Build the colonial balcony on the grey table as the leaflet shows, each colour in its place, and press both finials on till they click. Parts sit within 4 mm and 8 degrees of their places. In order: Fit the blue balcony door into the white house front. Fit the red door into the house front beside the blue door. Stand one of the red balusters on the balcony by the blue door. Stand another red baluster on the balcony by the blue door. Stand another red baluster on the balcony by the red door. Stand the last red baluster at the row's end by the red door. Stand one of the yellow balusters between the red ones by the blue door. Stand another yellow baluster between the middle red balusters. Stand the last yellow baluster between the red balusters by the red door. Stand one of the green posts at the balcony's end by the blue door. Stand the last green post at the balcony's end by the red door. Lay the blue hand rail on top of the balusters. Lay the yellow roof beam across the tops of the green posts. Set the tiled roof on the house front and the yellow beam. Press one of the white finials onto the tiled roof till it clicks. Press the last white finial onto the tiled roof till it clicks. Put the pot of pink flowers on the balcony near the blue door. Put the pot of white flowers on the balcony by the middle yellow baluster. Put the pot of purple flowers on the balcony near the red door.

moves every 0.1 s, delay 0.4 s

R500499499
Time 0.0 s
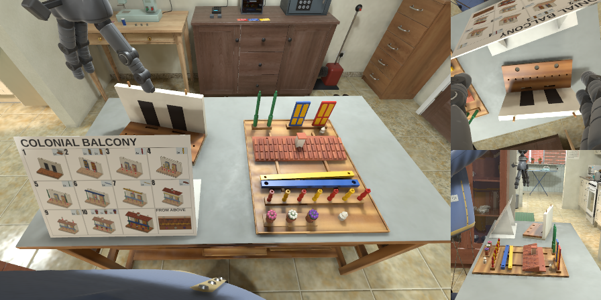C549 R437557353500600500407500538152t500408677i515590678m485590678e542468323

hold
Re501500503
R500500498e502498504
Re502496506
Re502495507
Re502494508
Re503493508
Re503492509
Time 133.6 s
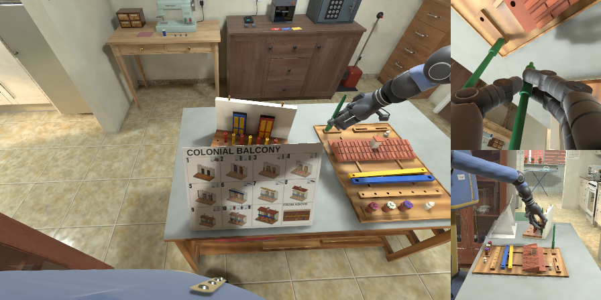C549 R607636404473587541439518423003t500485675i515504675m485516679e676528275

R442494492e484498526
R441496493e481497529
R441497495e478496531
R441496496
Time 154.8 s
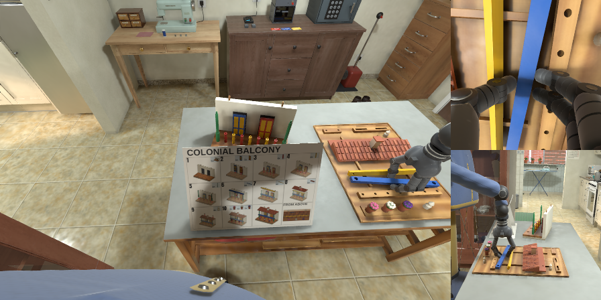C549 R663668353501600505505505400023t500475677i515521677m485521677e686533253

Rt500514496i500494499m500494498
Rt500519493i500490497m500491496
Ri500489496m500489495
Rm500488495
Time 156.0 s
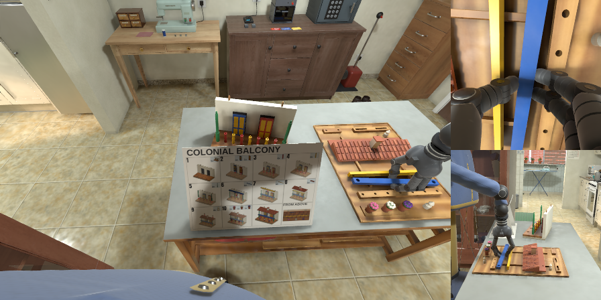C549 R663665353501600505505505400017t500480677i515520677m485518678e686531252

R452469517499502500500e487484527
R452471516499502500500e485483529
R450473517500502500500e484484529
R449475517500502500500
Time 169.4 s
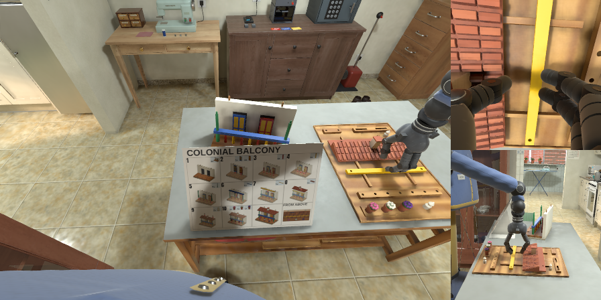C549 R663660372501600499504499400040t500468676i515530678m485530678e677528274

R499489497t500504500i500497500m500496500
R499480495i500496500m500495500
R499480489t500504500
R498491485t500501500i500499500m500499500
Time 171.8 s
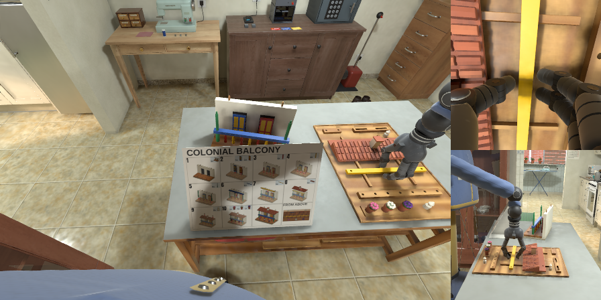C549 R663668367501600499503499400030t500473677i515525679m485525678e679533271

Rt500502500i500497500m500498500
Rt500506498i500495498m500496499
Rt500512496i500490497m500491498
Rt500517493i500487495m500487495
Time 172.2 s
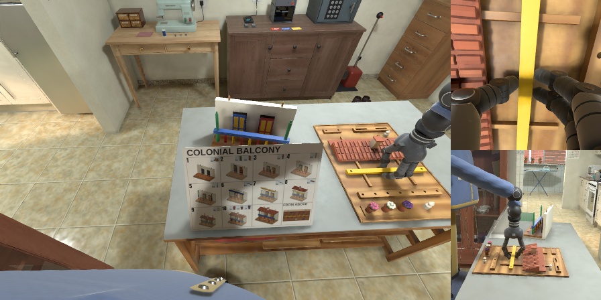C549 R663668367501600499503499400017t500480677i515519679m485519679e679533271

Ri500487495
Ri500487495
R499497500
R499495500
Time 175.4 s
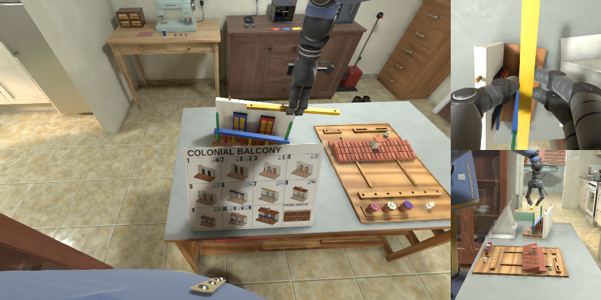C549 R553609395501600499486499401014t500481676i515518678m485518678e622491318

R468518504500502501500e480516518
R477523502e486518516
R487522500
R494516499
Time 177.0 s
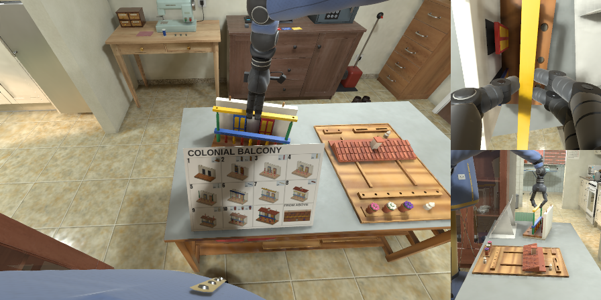C549 R526622400500600498479498402014t500481676i515518678m485518678e601497331

R499504499
R499503499
hold
hold
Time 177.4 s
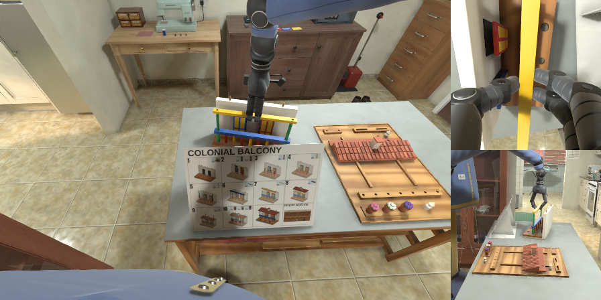C549 R527624401500600498479498402014t500481676i515518678m485518678e602499332

Rt500514495
R498499500t500507498i500494498m500494498
Rt500499500i500501500m500501500
Rt500499500i500502500m500502500
Rt500498500i500503500m500503500
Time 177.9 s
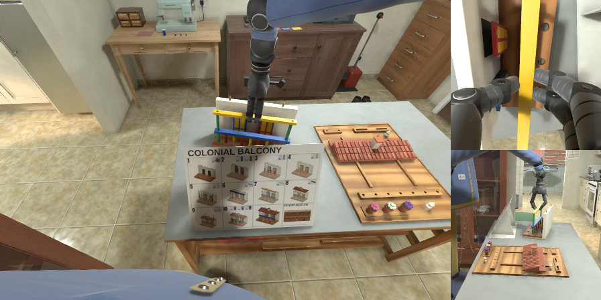C549 R527625401500600498479498402014t500481676i515518678m485518678e602499332

Rt500497500i500504500m500503500
R499499499t500491500i500508500m500508500
Rt500489500i500510500m500510500
hold
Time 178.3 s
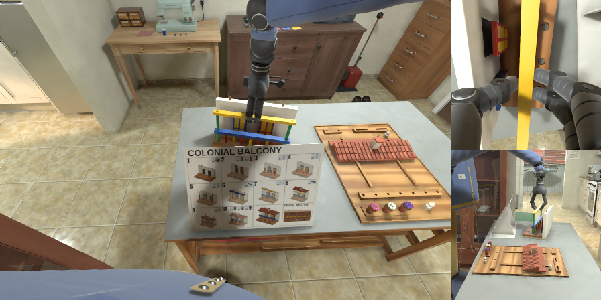C549 R527625401500600498479498402019t500479677i515520678m485520678e602499332

hold
hold
hold
hold
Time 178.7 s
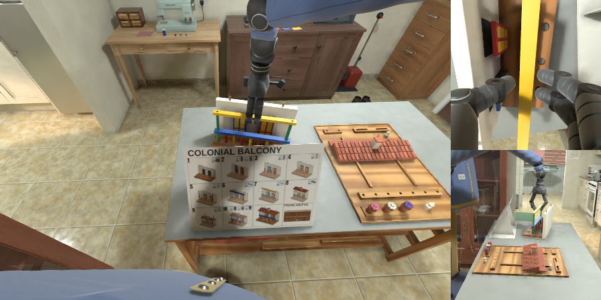C549 R527625401500600498479498402037t500469677i515529678m485529678e602499332

R499491499
R499480499
R505471498500501500500
R513469497500502500500
R525475496500505500500e517486485
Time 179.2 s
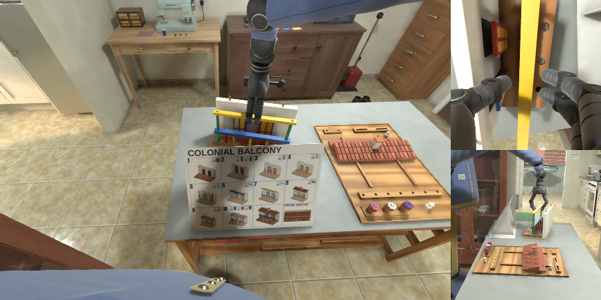C549 R527624400500600498479498402042t500467677i515531678m485531678e602499332

R536486496500508500500
R546494496501511500500
R553500497501514501500
R556504497501516501500
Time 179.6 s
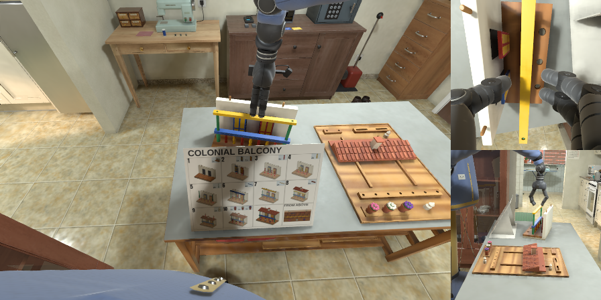C549 R533613400500600498476499403042t500467677i515531678m485532678e607492327

R556506498501517501500e539510480
R555505498502517500500
R555505498502517500500
R555506497502517501500
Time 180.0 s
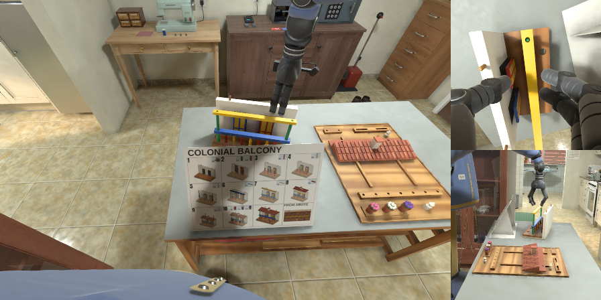C549 R554613399498600500457499410042t500467677i515531678m485532678e624494318

R556507498501517501500e533513478
R556507498501517500500e529512479
R555507499502517500500e528512478
R555507498502517500500e528514477
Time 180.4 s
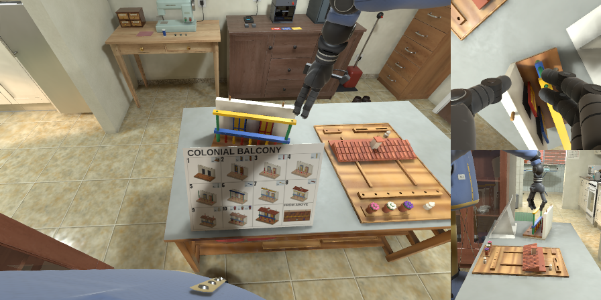C549 R578616398497600503436501423042t500467677i515531678m485532678e640498308

R555506497502517501500e526514478
R555507498502517501500e524514479
R556507499502517500500
R554509498502517500500
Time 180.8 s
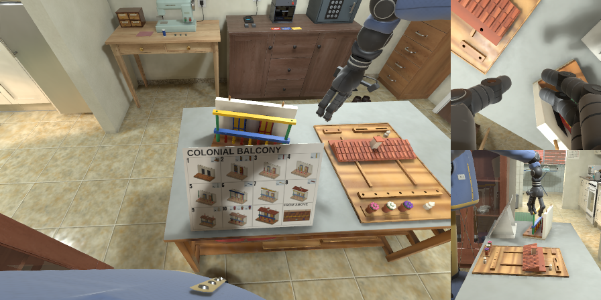C549 R602619398497600506419501442042t500467677i515531678m485532678e652502298

R554510498502517500500
R554513497502516500500e517517485
R554516498501516500500e515517486
R548521498501514500500e512519491
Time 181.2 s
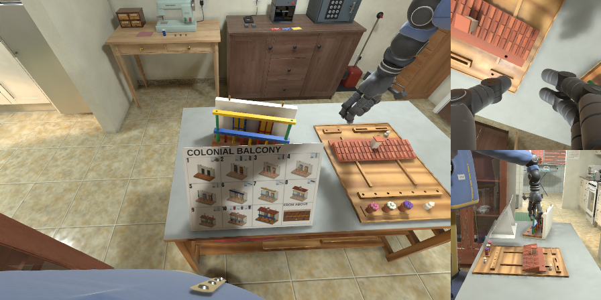C549 R626623398497600509407501464042t500467677i515531678m485532678e662508289

R543529498501511500500e511523494
R534532498502508500500
R525530498501506500500
R515525499
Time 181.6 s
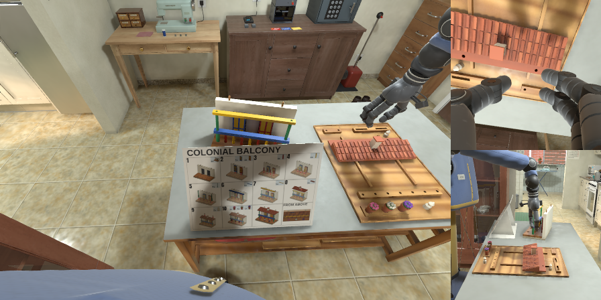C549 R649631397498599511401500486042t500467677i515531678m485532678e668515283

R504518500501501499500
R499510500
hold
hold
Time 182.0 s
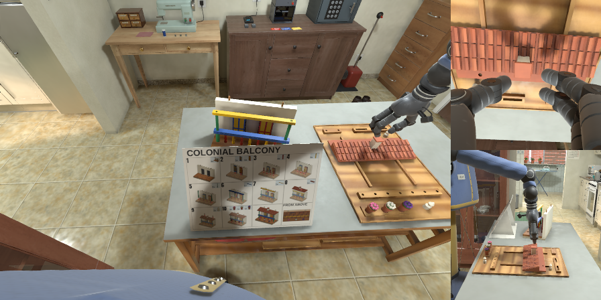C549 R661644396499599512400499495042t500467677i515531678m485532678e671524282

R498500499
R498509499
R498519499
R499521499e498512507
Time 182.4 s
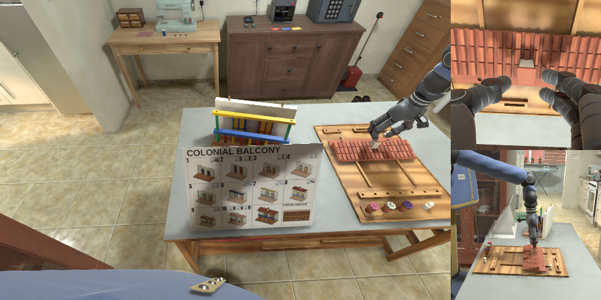C549 R661647397499599513400500495042t500467677i515531678m485532678e671525282

R499517499
R498508500
hold
R499498499
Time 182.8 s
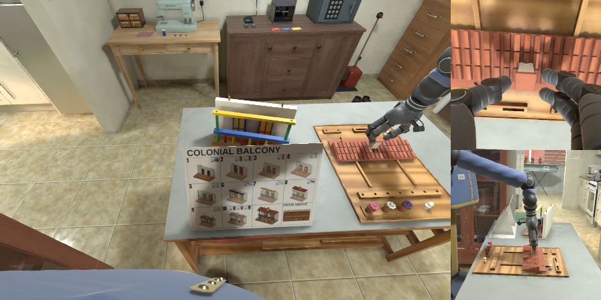C549 R661654396499599512400500495042t500467677i515531678m485532678e671528283

hold
hold
hold
Rt500509500i500491500m500491500
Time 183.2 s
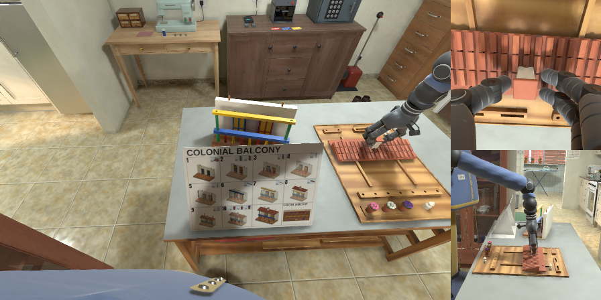C549 R661656396499599513400500495042t500467677i515531678m485532678e671529284

Rt500513500i500487500m500488500
Rt500513500i500487500m500488500
Rt500504499i500497499m500497499
Rt500508496i500494497m500495498
Rt500515493i500489495m500490496
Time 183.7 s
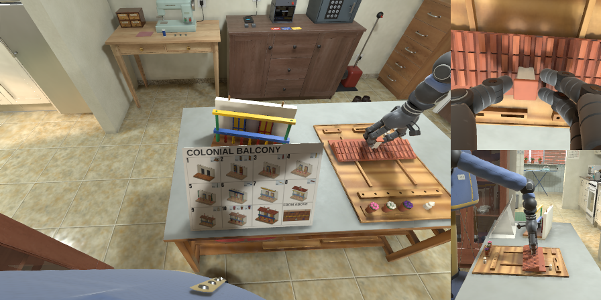C549 R661656396499599513400500495028t500474677i515525679m485525678e671529284

Rt500517492i500487494m500488495
R499496499t500519491i500485494m500486494
R498489499t500519492
R498480500t500520492i500483495m500485495
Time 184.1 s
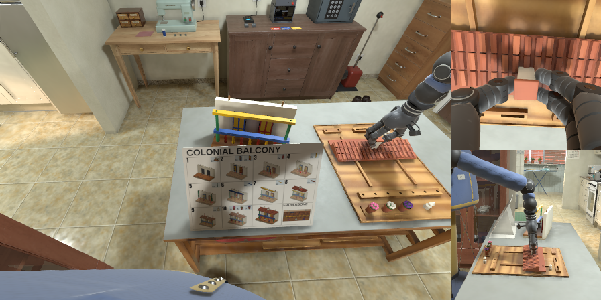C549 R661657396499599513400500495021t500478676i515521678m485521678e671529284

R492470500i500483494
R481462501
R470456501500501500500
R463456501e491478506
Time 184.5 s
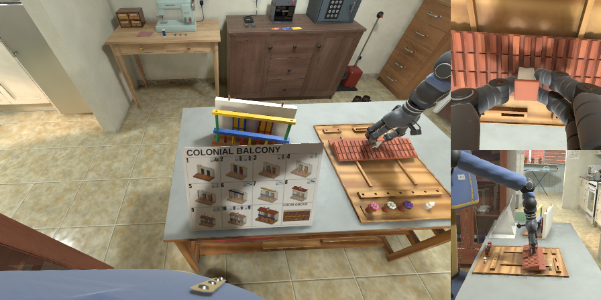C549 R661653396499599513400500495020t500479676i515521678m485521677e671528283

R460457501499501500500e489477508
R459456502499501500500e488479509
R459456502e488480509
R459456501499501500500e487480509
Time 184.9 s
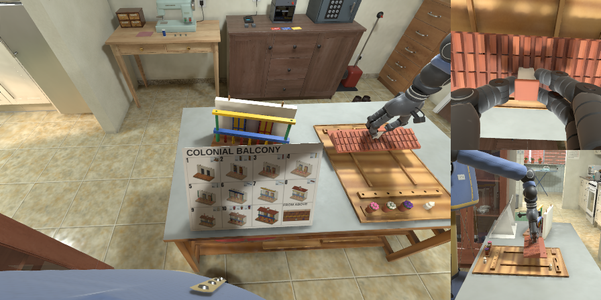C549 R650637397500599513400500496020t500479676i515521678m485521677e670519282

R458456502e486480510
R458459502500502500500e484480511
R454461502e481477513
R453464502499502500500e476469513
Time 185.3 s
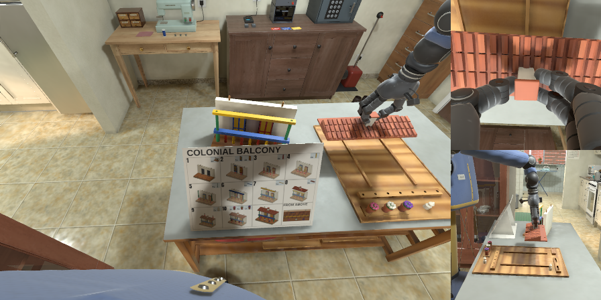C549 R634620398500599513400501498020t500479676i515521678m485521677e665510284

R450467503499502501500e473470516
R449470504500503501500e475479517
R447475504500503500500e475484518
R447479504500503500500e468476519
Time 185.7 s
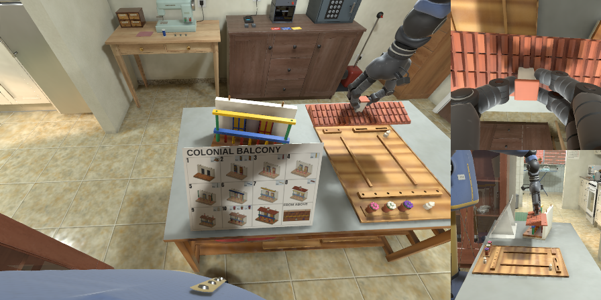C549 R615604399501599513400501501020t500479676i515521678m485521677e657498289

R444483505499503501500e466477520
R443486504499503501500e468486522
R442491505500504500500e471495524
R443494505500504500500e471499525
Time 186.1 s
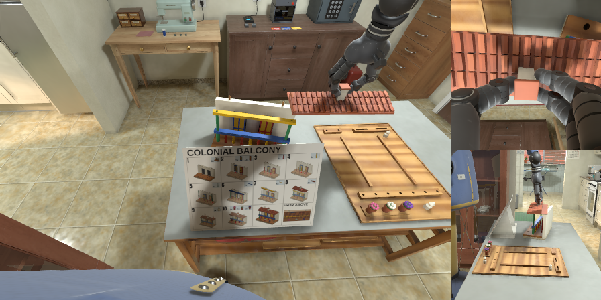C549 R594594401501599513400501505020t500479676i515521678m485521677e645487295

R442496506500504500500e469500526
R443497506500504500500e467501526
R442498506500504501500e465502526
R442500506500504501500e465504525
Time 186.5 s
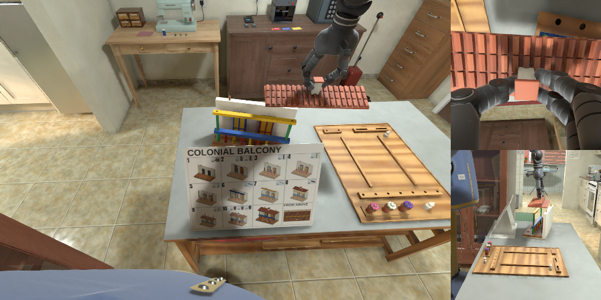C549 R571591403502599513401501511020t500479676i515521678m485521677e632483305

R446503506501503500500e465506525
R452507505501502500500e468508523
R460512505500502501500e474512521
R469518505e479515519
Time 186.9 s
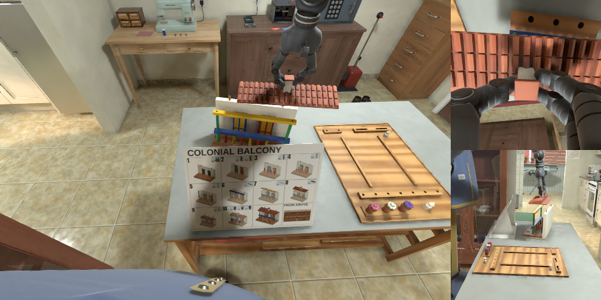C549 R547591406502599512401500517020t500479676i515521678m485521677e617482316

R480519504
R491517502
R497510500
R499503499
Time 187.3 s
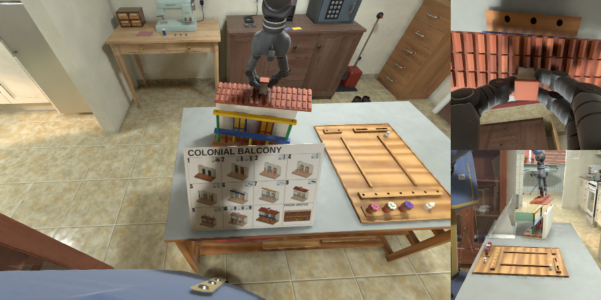C549 R530597408503599512402500520020t500479676i515521678m485521677e605486324

hold
hold
hold
R499499499
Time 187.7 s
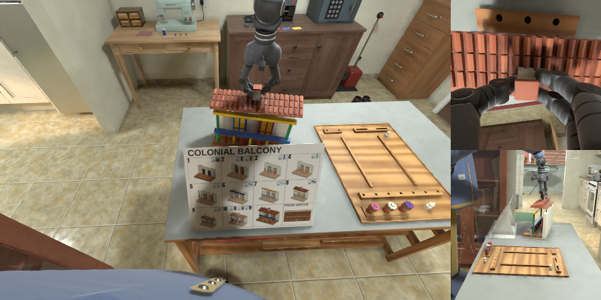C549 R528602409502599513402500520020t500479676i515521678m485521677e604489326

R499501499500501501500
R499503498501501502500
R499504498
R499504499
R498504499m500484494
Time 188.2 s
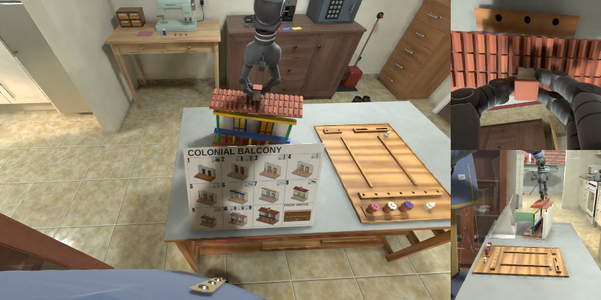C549 R528603409502599513402500520020t500479676i515521678m485521677e605490326

R498504499
R499503499
R499503499
R499503499
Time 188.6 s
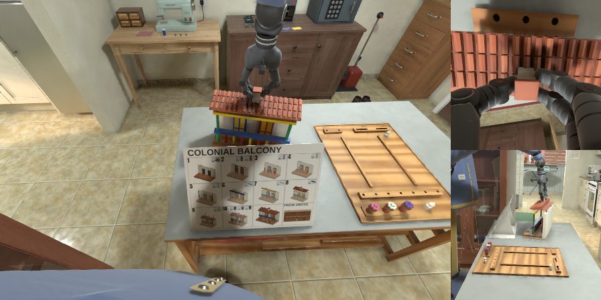C549 R528605409500599513402498520020t500479676i515521678m485521677e606492327

R498504499
R498504500
R498504500
R499502499
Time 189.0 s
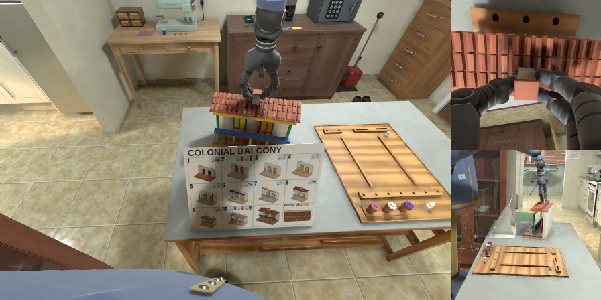C549 R528608409500599513402498520020t500479676i515521678m485521677e607493327

hold
hold
Rt500518493
R498499500t500509497i500492497m500492498
